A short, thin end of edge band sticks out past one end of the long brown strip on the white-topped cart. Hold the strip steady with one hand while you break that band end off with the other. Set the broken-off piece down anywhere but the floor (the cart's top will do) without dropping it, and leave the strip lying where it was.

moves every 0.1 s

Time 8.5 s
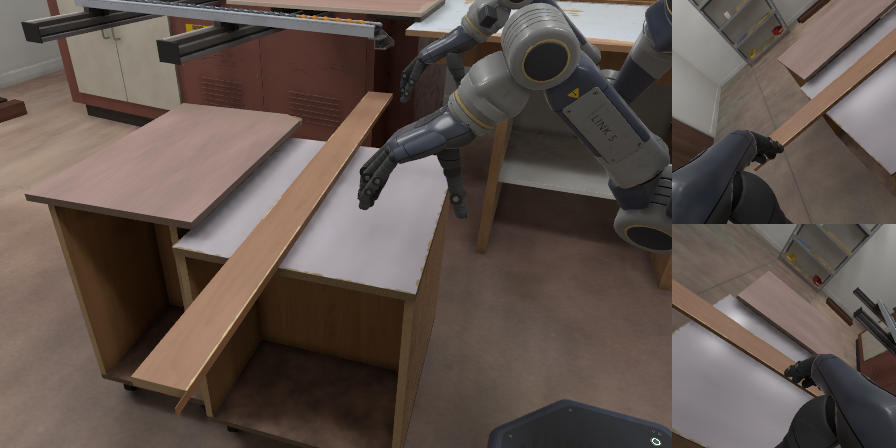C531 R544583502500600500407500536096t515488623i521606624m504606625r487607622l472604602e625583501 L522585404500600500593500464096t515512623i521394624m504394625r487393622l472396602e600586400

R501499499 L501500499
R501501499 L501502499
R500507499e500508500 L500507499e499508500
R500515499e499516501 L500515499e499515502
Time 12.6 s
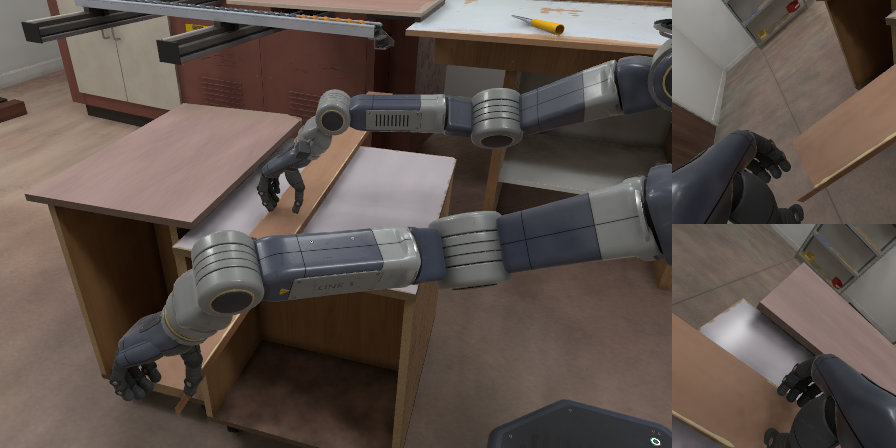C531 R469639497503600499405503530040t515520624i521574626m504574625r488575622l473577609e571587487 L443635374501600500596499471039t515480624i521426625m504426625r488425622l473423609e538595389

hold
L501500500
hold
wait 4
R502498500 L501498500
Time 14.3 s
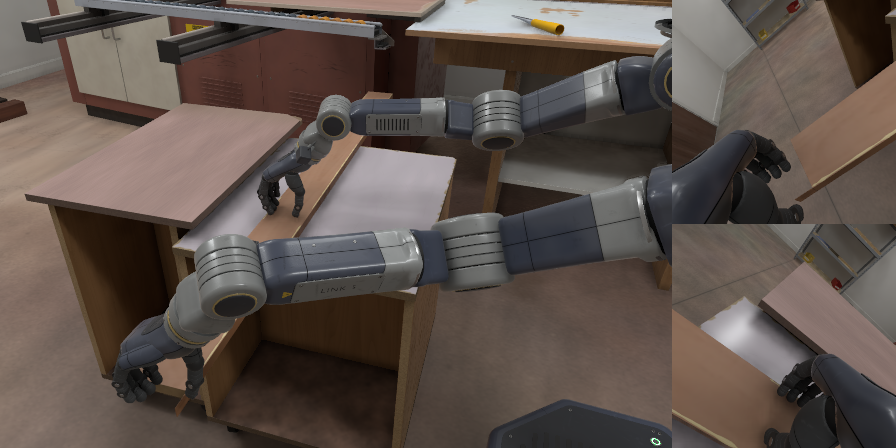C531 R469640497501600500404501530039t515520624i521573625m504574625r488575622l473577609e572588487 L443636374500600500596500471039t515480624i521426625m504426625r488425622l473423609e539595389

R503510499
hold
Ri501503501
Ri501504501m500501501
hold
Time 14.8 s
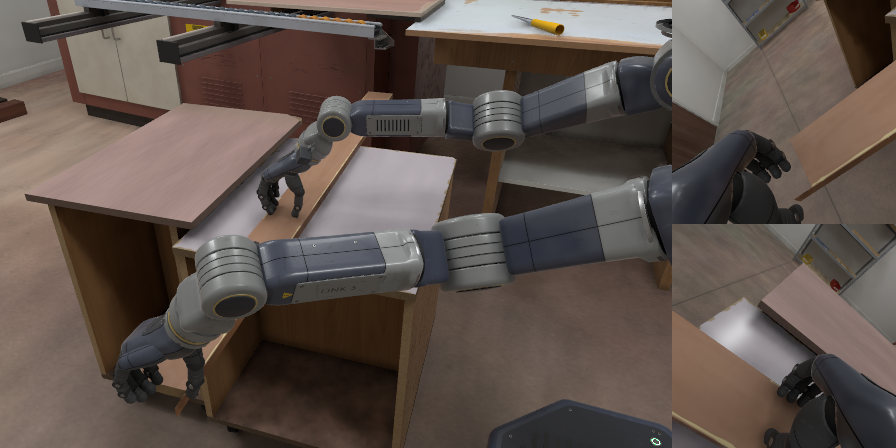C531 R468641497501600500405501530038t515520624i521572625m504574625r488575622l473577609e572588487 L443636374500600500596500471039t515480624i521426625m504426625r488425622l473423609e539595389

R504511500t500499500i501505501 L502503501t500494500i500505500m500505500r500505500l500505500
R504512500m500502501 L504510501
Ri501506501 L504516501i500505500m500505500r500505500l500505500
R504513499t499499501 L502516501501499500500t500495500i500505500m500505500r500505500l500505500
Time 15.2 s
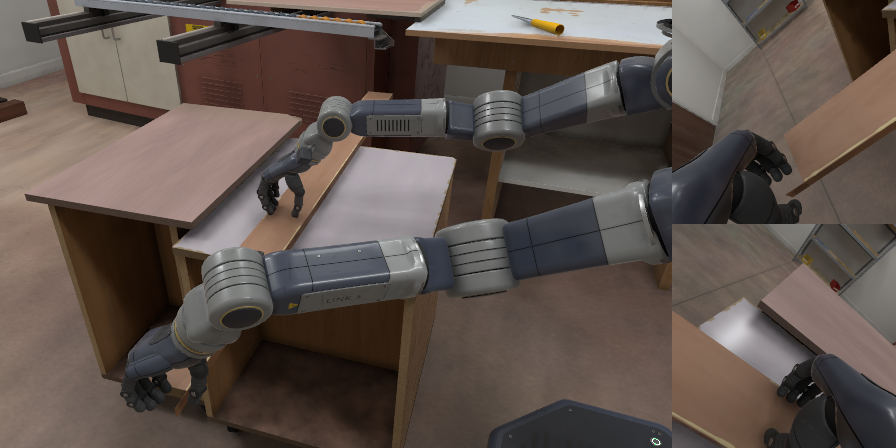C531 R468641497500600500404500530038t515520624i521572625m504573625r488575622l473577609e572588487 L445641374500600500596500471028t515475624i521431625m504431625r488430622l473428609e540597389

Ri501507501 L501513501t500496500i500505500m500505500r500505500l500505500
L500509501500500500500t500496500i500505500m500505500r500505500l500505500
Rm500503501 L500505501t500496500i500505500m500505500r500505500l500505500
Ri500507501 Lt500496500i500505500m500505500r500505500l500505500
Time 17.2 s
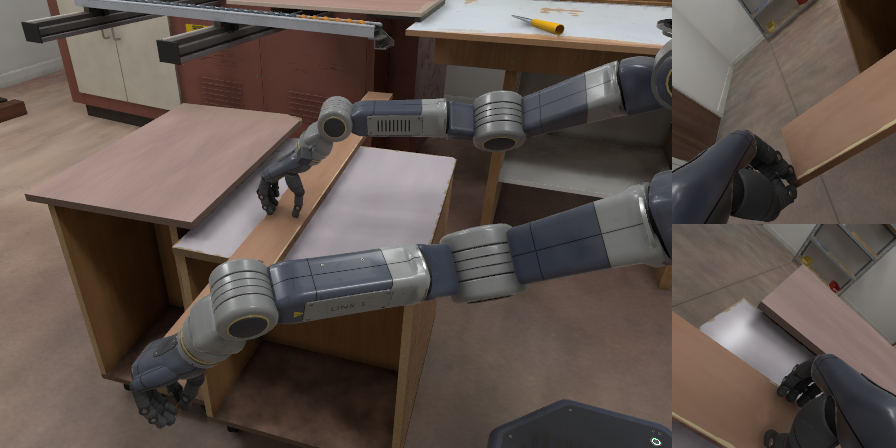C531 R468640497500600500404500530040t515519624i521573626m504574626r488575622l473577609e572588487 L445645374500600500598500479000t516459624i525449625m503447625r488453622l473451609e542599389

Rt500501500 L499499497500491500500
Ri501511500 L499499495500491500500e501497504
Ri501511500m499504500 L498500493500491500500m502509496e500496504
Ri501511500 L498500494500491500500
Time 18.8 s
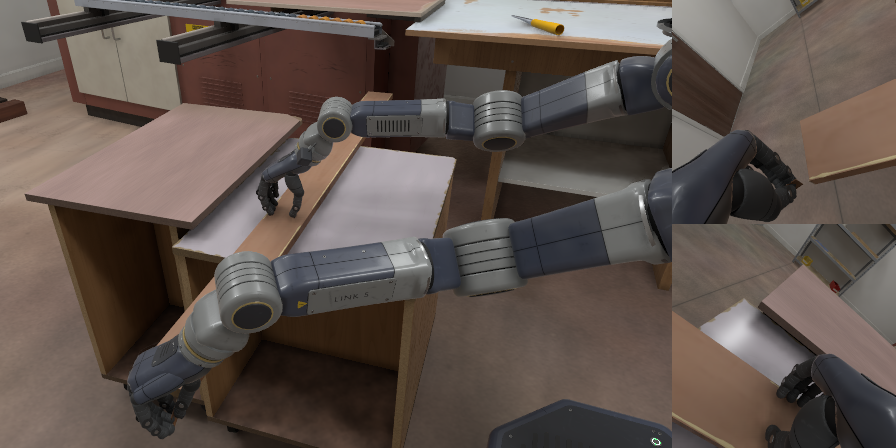C531 R468641497500600500404500529034t516523624i521570625m504574625r488575622l473577609e572588487 L444644370499600501600501501000t516458624i521448626m505447625r488453622l473451609e543599391

Rt499492502 L500501500
Rt499491502i500510502
Rt499491501i501510501
Rt499491501i501510501
Rt499490500i501510501
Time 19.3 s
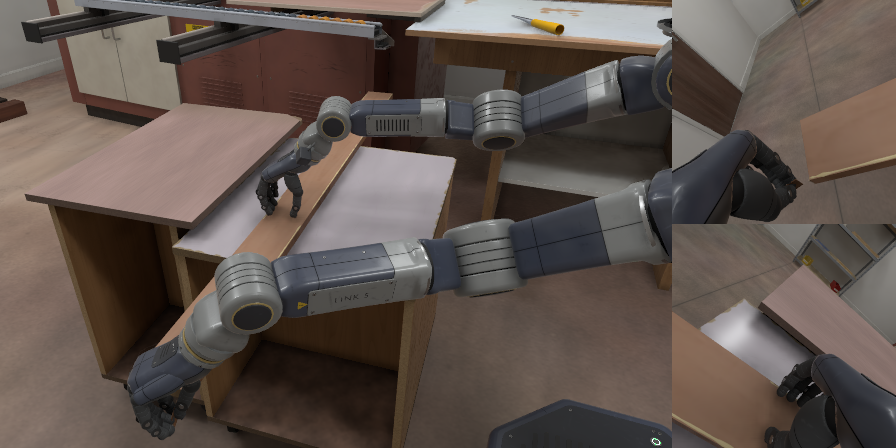C531 R468640496500600500404500529038t515521625i521574626m504575626r488575622l473577609e571588486 L444645370499600501600501501000t516458624i521448626m505447625r488453622l473451609e543599391

R506511501t500484500i500516500m500510501r500506500l500506500 L504497499
R506502501t500479499i500521499m500516500r500510500l500509500 L511490496
R506489503t500489499i500522499m499516500 L522483498
R508472505t500500499i500510499m499513500l500505500 L533476504500501499500
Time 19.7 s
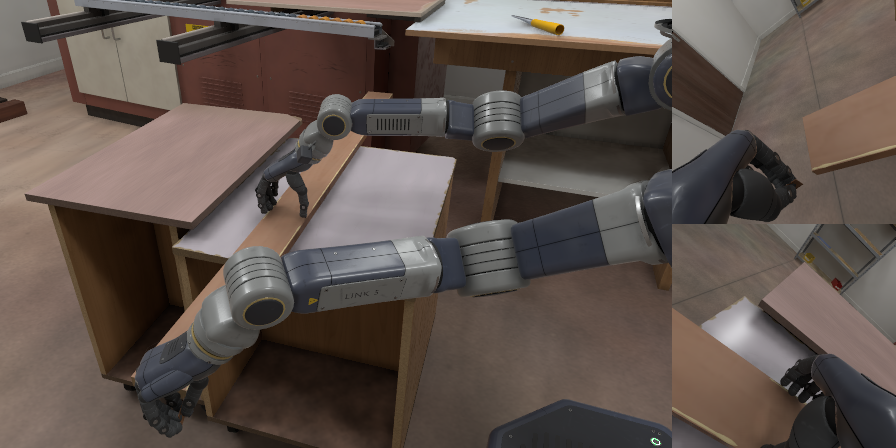C531 R469639497502600500404502529073t515503624i521593625m504588626r488583622l473585609e572588488 L448641369499600500600501501000t516458624i521448626m505447625r488453622l473451609e547600393

R514461509t500506500i500495500m500501499 L536476517500503498500
R521464514i500490500m501494499 L532484531500504498500e524502518
R526473519i500491501m501493500 L526492542499505497500e524501518
R530481522t500502500i500495500m500495500 L523496547499506497500e522500515
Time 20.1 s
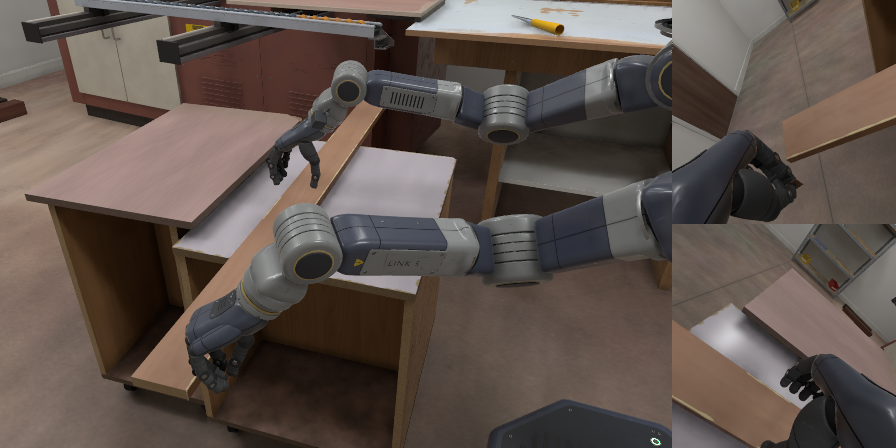C531 R477625503502600500404502530063t515508624i521587625m504587625r488585622l472587609e578588496 L462634381502600500600498496000t516458624i521448626m505447625r488453622l473451609e558602401

R533486524 L521497547500506497500e521500513
R534487524 L521497547500506497500e519499512
R532489523e524504517 L521497547500506497500e518498511
R529490521 L520496547500506498500e517497510
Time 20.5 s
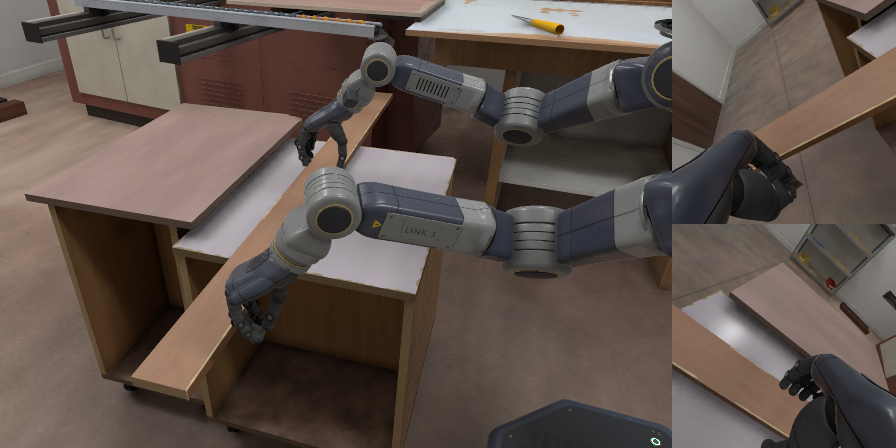C531 R491619513502600500404502529060t515509624i521584625m504585625r488585622l472587609e590591504 L471632402506600499599494487000t516458624i521448626m505447625r488453622l473451609e567602406

R524491517 L520497547499506498500e516496510
R516494511 L521497547500506497500e515495509
R509497505 L521497546500506497500e513494509
R504498501 L520497546500505498500e512493509
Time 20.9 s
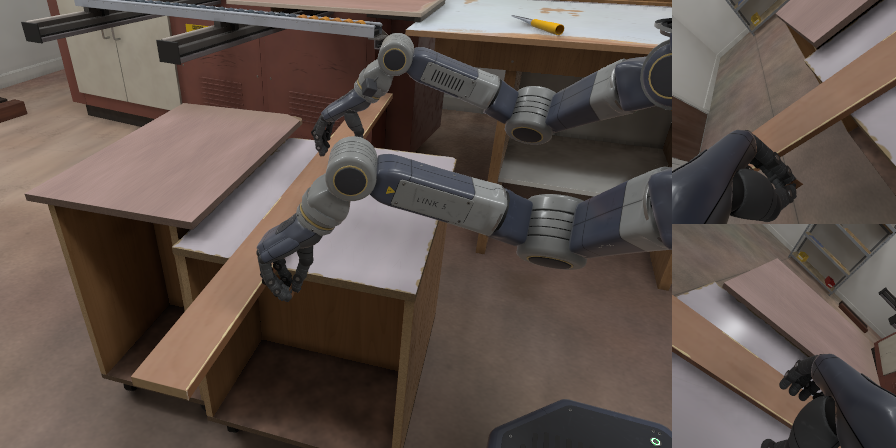C531 R499616519502600500404502529060t515509624i521584625m504585625r488585622l472587609e595592507 L480631423509600497597490478000t516458624i521448626m505447625r488453622l473451609e574600410

L520497546500505498500
L520496546500506498500
L521497546500506497500
L521497547500506497500
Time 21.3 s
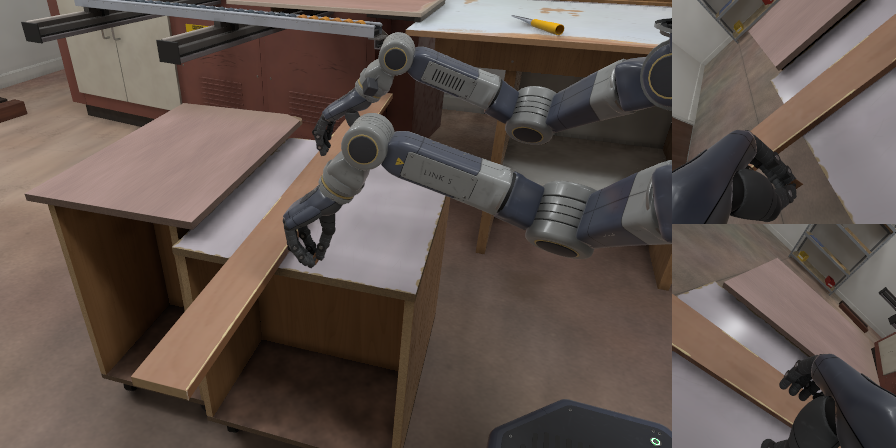C531 R499616519502600500404502529060t515509624i521584625m504585625r488585622l472587609e596592507 L489630443512599496595487470000t516458624i521448626m505447625r488453622l473451609e578597414

L521499546500506498500e504488509
L520502545500506498500e503487509
L517511538500504498500t503479490i498515493m500509495e500492505
L513522527500502499500e499500500
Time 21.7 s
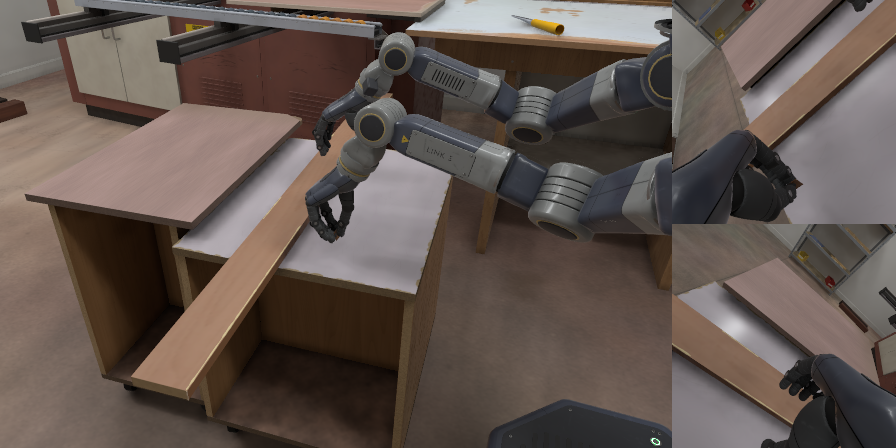C531 R499616519502600500404502529060t515509624i521584625m504585625r488585622l472587609e596592507 L498632462515599494591483463000t516458624i521448626m505447625r488453622l473451609e580593417

L508527515e499505497
L503526506
L501520500
L501513499
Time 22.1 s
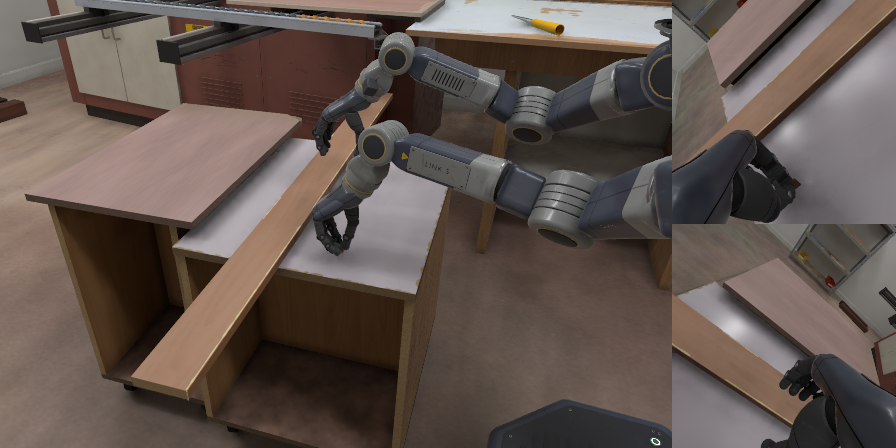C531 R499616519502600500404502529060t515509624i521584625m504585625r488585622l472587609e595592507 L500643467516599493591483462000t514458623i517448625m505449624r488453622l473451609e580595415

L501507499
Li502517493m499507497
hold
hold
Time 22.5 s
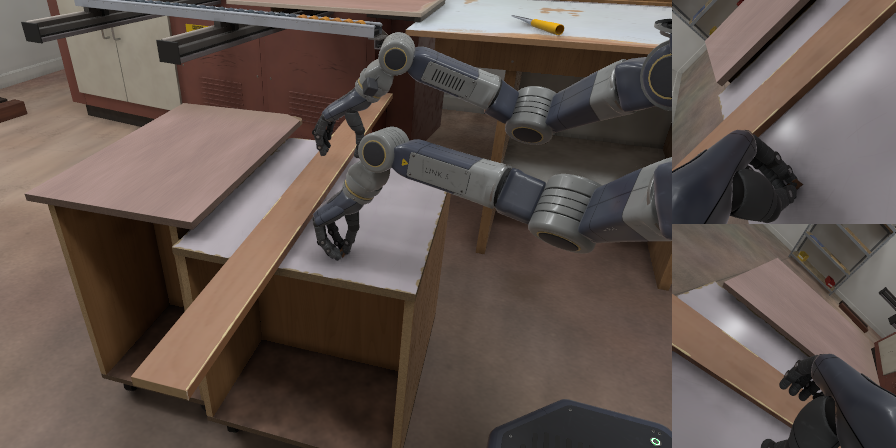C531 R499616519502600500404502529060t515509624i521584625m504585625r488585622l472587609e596592507 L500645467515599494591483462000t517459624i525450625m504447626r488453622l473451609e580596415

L500500499i494512494
hold
hold
R500499498 Li498515494
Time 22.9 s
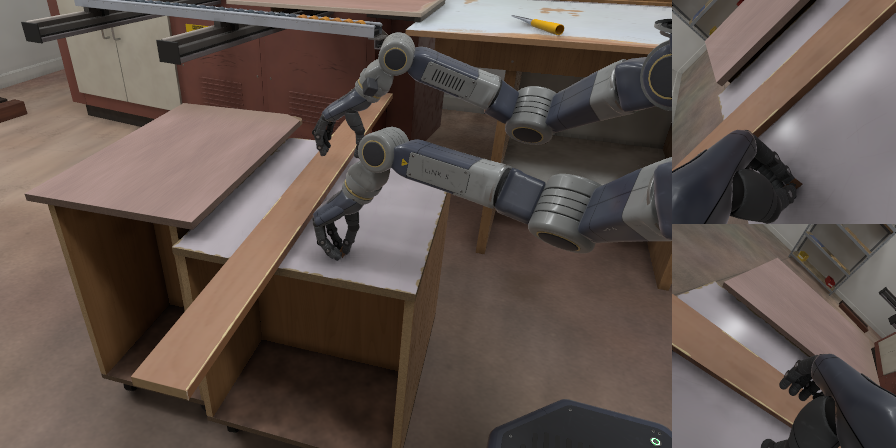C531 R499616519502600500404502529060t515509624i521584625m504585625r488585622l472587609e596592507 L500645467515599494591483462000t516458623i520448626m503448625r488453622l473451609e579596415

hold
hold
R500499499
hold
Lt502484494i500512495m501506497
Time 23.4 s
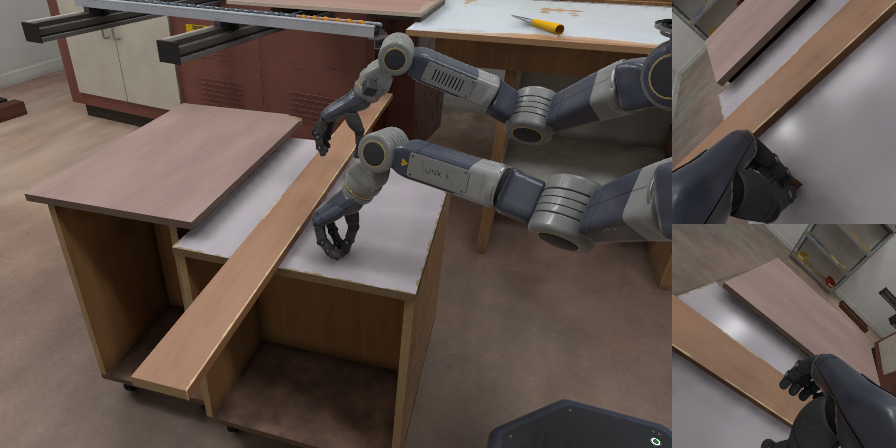C531 R499616519502600500404503529060t515509624i521584625m504585625r488585622l472587609e595592507 L500645467515599494591483462000t515458623i520448626m503448625r488453622l473451609e579596415

Lt501494498i500504498m500502499
Lt500501500i500499500m500499500r500499500l500499500
L501500499500501500500t500502500i499498500m500498500r500497500l500497500
Lt500503500i499496500m500497500r500496500l500496500
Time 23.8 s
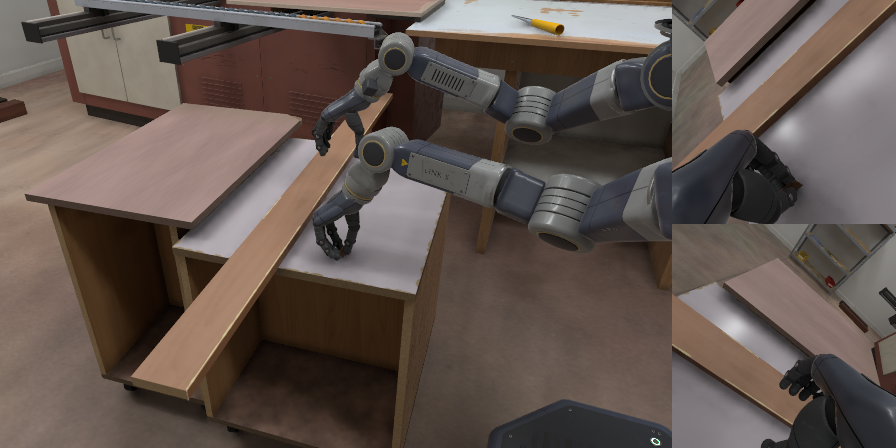C531 R499616519502600500404502529060t515509624i521584625m504585625r488585622l472587609e595592507 L500645467515599494591483462000t515461624i520447626m503446625r488451622l473449609e579596415

Lt500503500i499495500m500496500r500495500l500495500
Lt500510500i500485501m500490500r500490500l500486500
Lt500508500i501485500
Lt500505501i501486500m500492500r500491500
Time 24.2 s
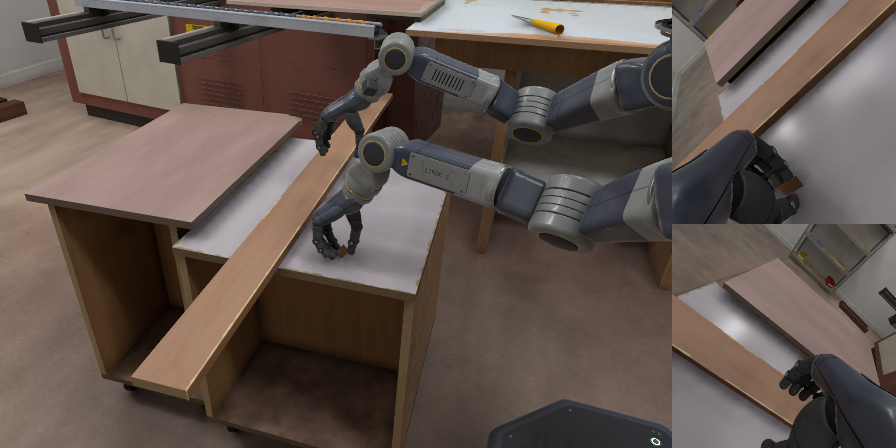C531 R499616519502600500404502529060t515509624i521584625m504585625r488585622l472587609e595592507 L500644467515599494591483462017t515469624i520438625m503438625r488441622l473436609e580596415

Li502489500m501497500r500494500l500496500
Li502493500
Li502495501
Lr500499500
Li501498502
Li501499502
